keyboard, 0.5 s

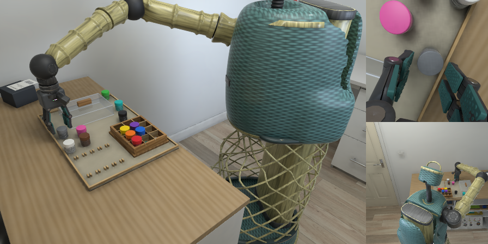R -464 563 874, -1 100 0, -73 0 -69, 51. Base. Camera 623, 1 53 85, 100 -2 0

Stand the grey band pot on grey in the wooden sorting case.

> d1 r11 s1 x21
